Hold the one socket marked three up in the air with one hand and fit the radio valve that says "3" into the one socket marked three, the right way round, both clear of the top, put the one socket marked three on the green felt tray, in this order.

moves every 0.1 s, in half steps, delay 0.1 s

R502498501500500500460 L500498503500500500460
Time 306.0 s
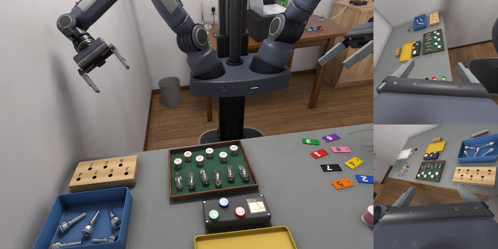C538 R432573411557558442418538458110e455504486 L589571393420557482503534594110e629502473

R513506492500502503460 L492506501503498500460
R534520478504504505460 L477518498504494498460
R558530463506506509460 L461528496508490496500
R572538454508508513460 L450534493511486496500
R579540451509510514460 L446538492512486494460
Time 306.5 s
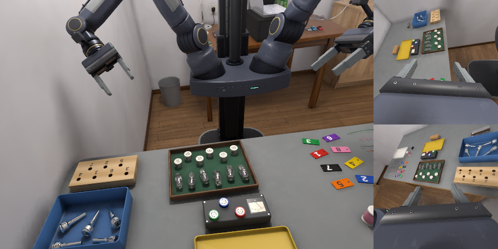C538 R440578405552563442415535462068e458503486 L583575392422559480498529596087e628502472

R582540447509510514467 L443540492512486494460
R582538447508510513500 L443540492511484496469
R581538448506510515500 L445538494511484496500
R580536450508510516500 L445538494511484496500
R581536448509510514500 L445538494511484496500
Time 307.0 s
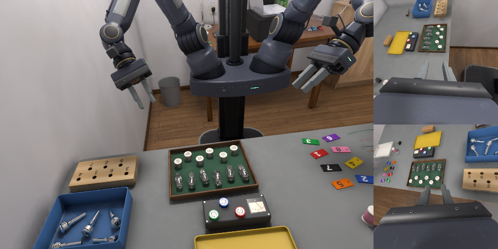C538 R462590390538573443408526472028e462501484 L567587389428565477486519597035e624503466

R581536448508510513500 L445538494511484496500
R580536450506510515500 L445538494511484496500
R578538449506510515500 L443540492511484496500
R578538449508510513500 L445538494510484497500
R578542449508510513500 L445538494510484497500
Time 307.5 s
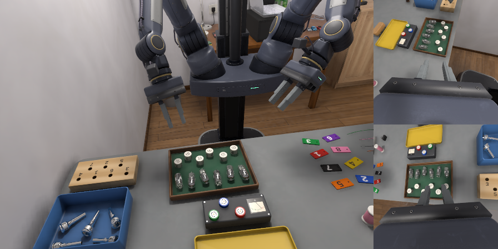C538 R483600376523582447403516482028e471502470 L552598387434571474472509596035e616505458

R577544450506510515500 L445538494510482497500
R573550449506510515500 L443538492508482496500
R569556451506510515500e634544431 L445538494508482496500
R556562459506510512500e633554439 L449536494508484496500
R537558470504508511500e604554455 L459528494507488498500
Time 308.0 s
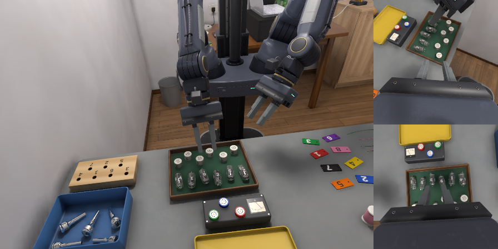C538 R503614362507587452400504492028e500509450 L537608385441575470457502590035e604508449

R518542483502504507500 L471518498504492498500
R506518495500502503500
hold
hold
L500498500
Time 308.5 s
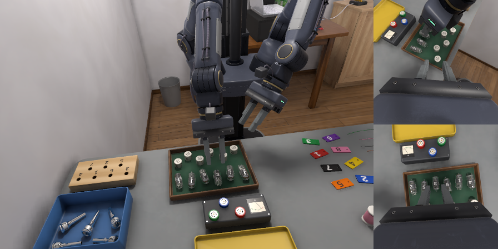C538 R506622359502588453400500495028e514517444 L532612384444577469453500588035e597510446

hold
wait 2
R500496503
hold
hold
R499504502
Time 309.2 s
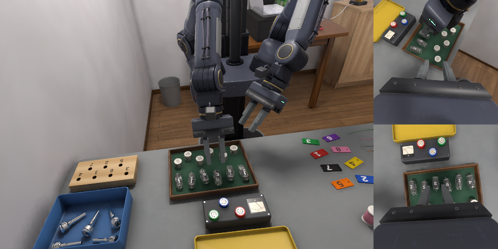C538 R506621359502588453400500495028e514517444 L532612384444577469453501588035e597510446

R501526496
R502548491
R502548494502500501500
R500536500
R502522501
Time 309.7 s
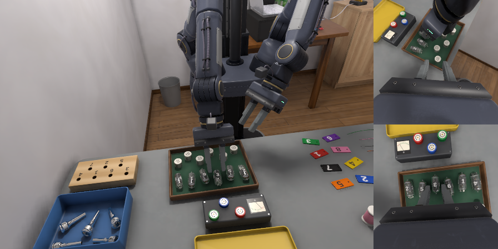C538 R506630357502589454400500495028e513522439 L532612384444577469453500588035e597510446

R500516503
R499506502
R500502503
hold
hold
hold
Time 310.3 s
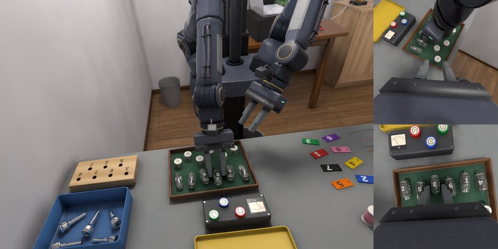C538 R507634357502589454400500495028e513524438 L532612384444577469453501588035e597510446

hold
R499498502500500500485
hold
hold
R502498501
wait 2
R498482503
R494454505
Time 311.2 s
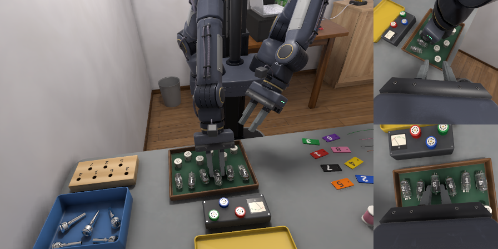C538 R507634357502589454400500495021e513524438 L532612384444577469453500588035e597510446

R483430512501500496490 L488500499
R468418526502502487500 L466504495
R452416537506504479500 L442506487
R439424544507504478500 L424506481
R433434550508504479500 L416504479
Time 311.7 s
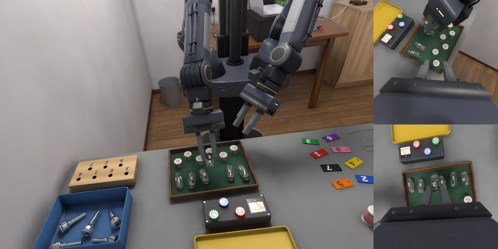C538 R500616362509589455400508497021e505512447 L526613382443577470453500588035e591512444

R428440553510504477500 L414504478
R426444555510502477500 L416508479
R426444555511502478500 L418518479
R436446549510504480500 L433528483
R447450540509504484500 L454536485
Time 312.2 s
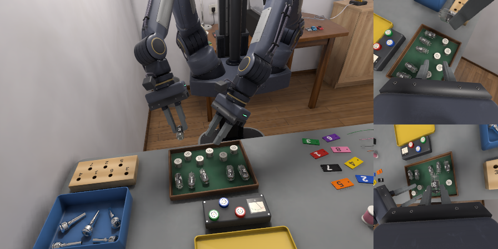C538 R481600375526589461404528501021e485503460 L503616376444577470453500588035e570519442

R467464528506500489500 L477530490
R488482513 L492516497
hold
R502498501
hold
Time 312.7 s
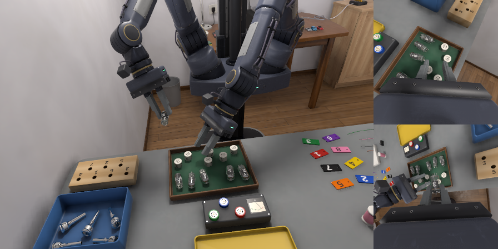C538 R473593381533588465407537504021e480502465 L496622373444577469453501588035e564526440

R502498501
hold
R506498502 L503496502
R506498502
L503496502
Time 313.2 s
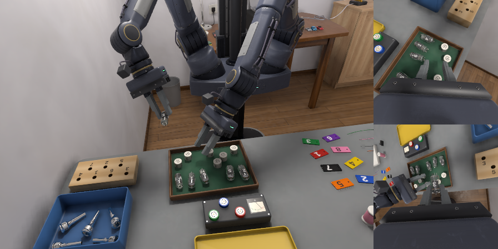C538 R473593381533588465407536504021e480502465 L496622373444577469453501588035e565526440

hold
R502498501
L503498502500498500495
L517498498502494497500
L530498493504490495500
L544498488505484494500
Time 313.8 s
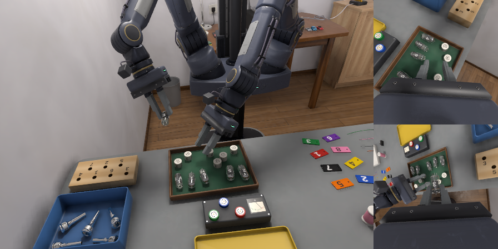C538 R473593381533588465407536504021e480502465 L497622373445577469451500587035e564525440

L551498486506480492500
L547498488506482492500
L537498490503486492500
L522498494502492494500
hold
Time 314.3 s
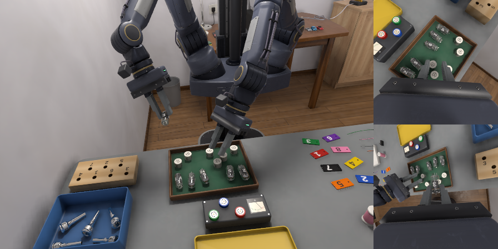C538 R473593381533588465407536504021e480502465 L508622370455582465439500579030e561523444

hold
L498524496499492502500
L493548492499484502500
L494550495500486500500
L498534499
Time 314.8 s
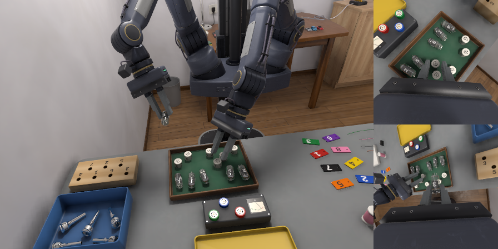C538 R474593381533588465407536504021e480502465 L508627368458583463433500575030e558526443

L502522501
L503516502
hold
hold
L502498501
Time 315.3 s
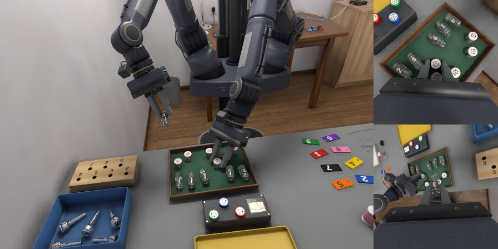C538 R474593381533588465407536504021e480502465 L508633368459583462432500573030e557530441

hold
L502498501500500500485
hold
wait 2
R503498502500502500500 L502494501
R512496501504502495500 L502472501
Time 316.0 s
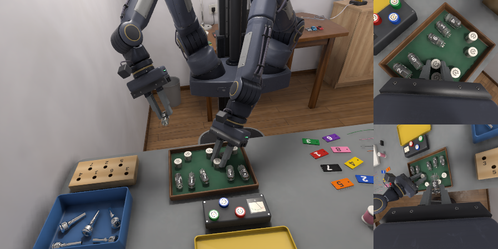C538 R473593381533588465407536504021e480502465 L508633368459583462432500573024e557530441

R520496500506502489500 L502448501494502501500
R527496500508502483500 L502446501483504500500
R534496501510504480500 L501460498470506500500
R537496500511504478500 L501468496466506499500
R537496500511504478500 L504470495464506498500
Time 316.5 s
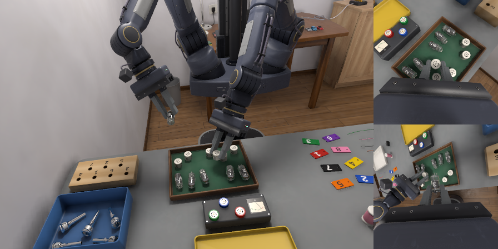C538 R479592381542585469412546509021e480503462 L508623368458578453434509574024e561523444

R535496504511504478500 L502468497464504498500
R536494502513502480500 L502466497462504497500
R534494501514502478500 L500468497464504495500
R534494501513502480500 L500470497464504495500
R534494501513502480500 L500470500464502495500
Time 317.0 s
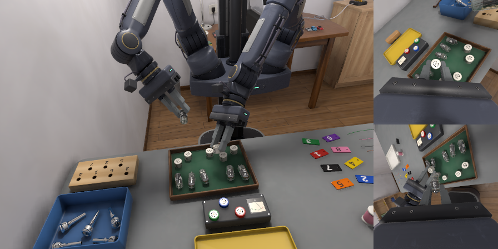C538 R488592381557579478423561517021e480506457 L508615366458560432438536570024e574522438

R536496499514502481500 L502468501464500495500
R534496498514502481500 L503468500465500494500
R534498498514502481500 L503468500463500492500
R532498497514502481500 L503468500463498492500e466506509
R531498496516502482500 L502470501466496492500e462508511
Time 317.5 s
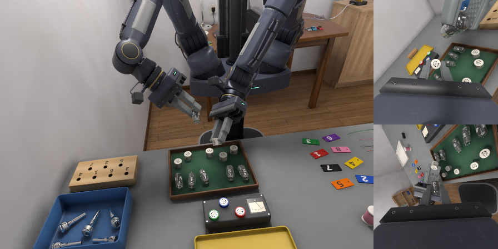C538 R497591380571569486435571528021e479510452 L508607366460536416441560554024e573523438

R526498495515500484500 L503472502469496492500
R521500496511500488500 L503478502476496492500
R514500498505500494500 L502486501487498498500
R507498500 L502494501496498499500
hold
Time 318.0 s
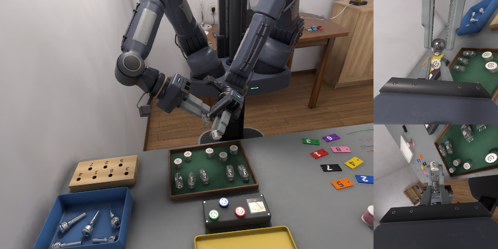C538 R502591378579561493445575536021e479515446 L508601366464518408444575536024e566525440

R502498501
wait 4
R500498503
hold
hold
hold
R512504504501502498500
R520510507502502497500
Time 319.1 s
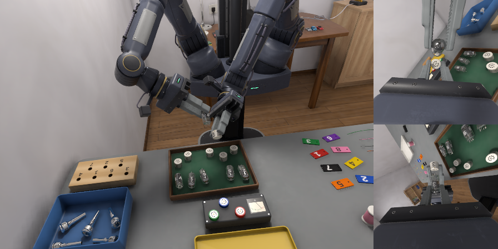C538 R502591378579561493445575536021e479515446 L508601366465518408444575536024e566525440

R524514508502502494500
R524514505
R516512499500500497500
R508506493
R502502494
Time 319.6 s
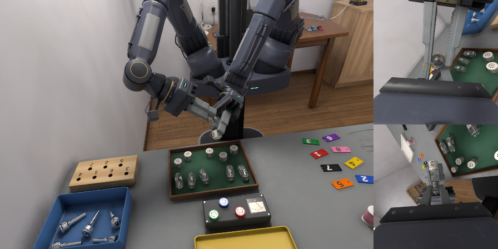C538 R507595379581558493448577538021e480516445 L508601366465518408444575536024e566525440

R503500500
hold
hold
R503498500
R502500497
R504502495
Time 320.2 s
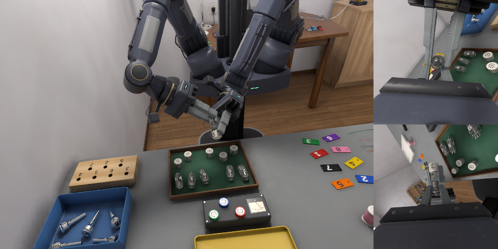C538 R507595378581558492448577538021e480517444 L508601366465518408444575536024e566525440

R503504492
R503506490
R504508485
R505508484
R504510481
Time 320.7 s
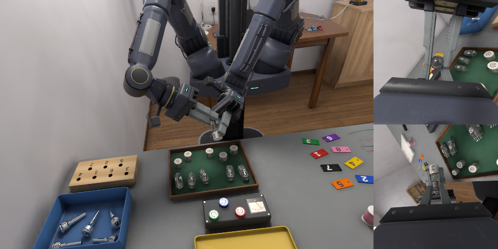C538 R508596376582558494448577537021e480519442 L509602365465518408445575536024e566525440

R503510482
R502510481 L495490514496504502500
L495488516
hold
R500500500
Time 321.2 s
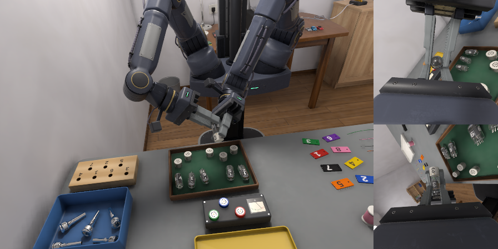C538 R508597374582557495448577537021e480521440 L509603364466518408445575535024e566526439

R498496509
R499492514
R499492514
R500494510
hold
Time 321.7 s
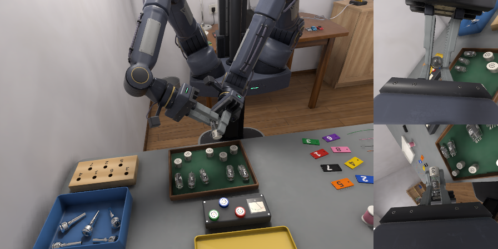C538 R508596376581558492448577537021e480518443 L508601366464517408445575536024e566525440

hold
R502496504502500501517
hold
hold
hold
R498496503
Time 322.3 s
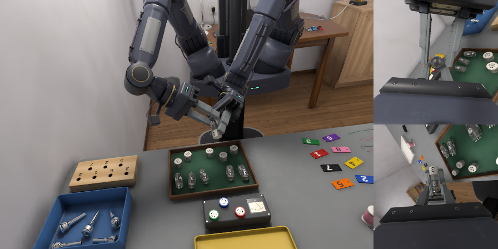C538 R508596376581559492448576538038e480518443 L508601366464517408444575536024e566525440

R483486510
R464476515 L500500503502500501500
R444470518 L498506503509498504500
R430470520 L496512502517498508500
R423472520 L493518502524498511500
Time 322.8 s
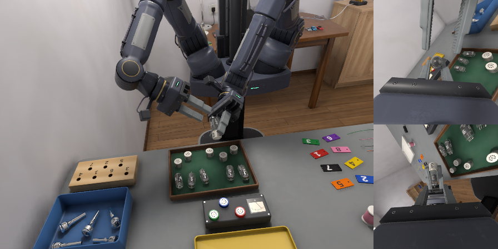C538 R500592379581559492448576538038e477516446 L508602366464519409443573537024e566525440

R422474517 L492522504530496513500
R435478514 L488522506532494511500
R449482512 L486522505532494511500
R472488507 L485522506530492513500
R492496504 L488522506533492512500
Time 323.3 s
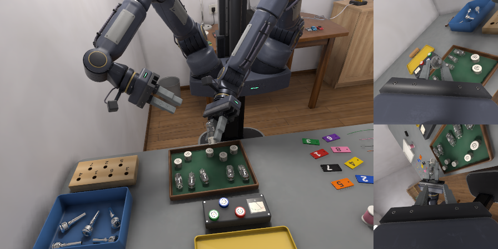C538 R482586382581559492448576538038e470517448 L505608366465539415435555552024e569524439

L487522508532490511500
L488520506532490511500
L487522508532488511500e480500510
L490522507531488508500
L491524508530488507500
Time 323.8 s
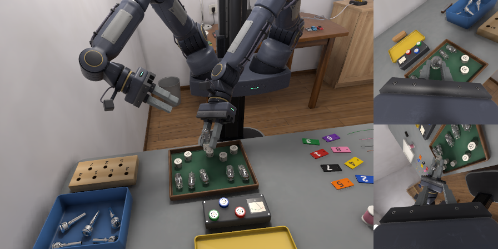C538 R480586383581559493448576538038e469517448 L501614367468559426425531558024e567524440

L492524507530486507500
L492524507531484508500
L495524506531484508500
L500526507530484507500
L498528509528484506500
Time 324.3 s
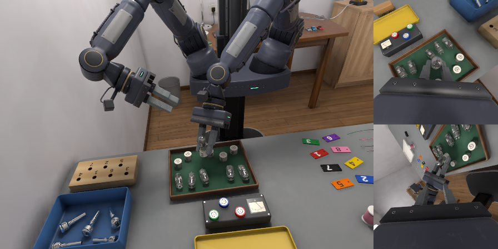C538 R480586383581559493448576538038e469517448 L498621369472576441416510553024e566528437

L498540509520488503500
L499546504
L500538503
L499522502
L500510503
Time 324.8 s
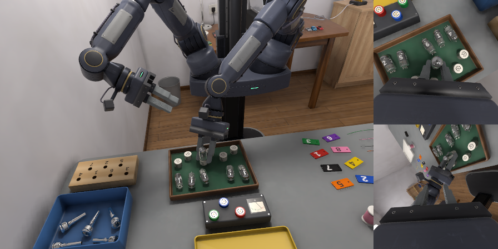C538 R480586383581559493448576538038e469517448 L497632370474583450411501547024e567536431

L503506502
L503504502
hold
hold
L502498501500500500500
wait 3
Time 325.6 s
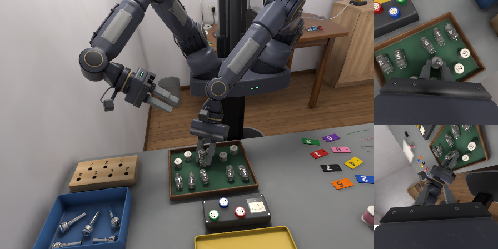C538 R480586383581559493448576538038e469517448 L497633370474583450412500547024e566537431

L503498502500500500515
hold
hold
hold
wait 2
L504492505
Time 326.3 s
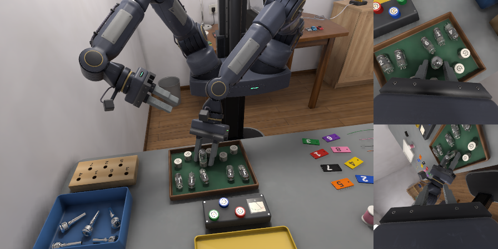C538 R480586383581559493448576538038e469517448 L497633370474583450412500547039e566537431

L508478516
L516462529
L523448540
L525442546
L527440550
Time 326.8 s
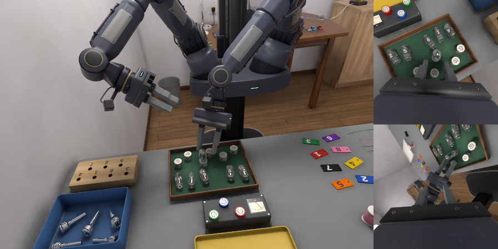C538 R480586383581559493448576538038e469517448 L501624376474582450412500547039e569529435

L526444549
L522452541
L516464532
L508482516
hold
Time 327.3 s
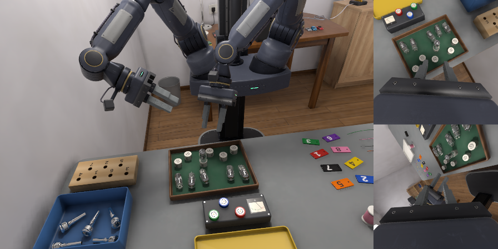C538 R480586383581559493448576538038e469517448 L506613386474582450412500547039e577516443

hold
hold
hold
hold
hold
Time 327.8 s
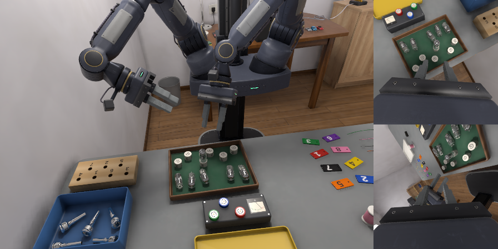C538 R480586383581559493448576538038e469517448 L506612386474583450412500547039e577516443

hold
hold
hold
hold
hold
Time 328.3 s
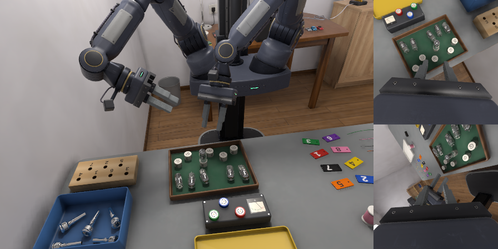C538 R480586383581559493448576538038e469517448 L506612386474583450412500547039e577516443

done
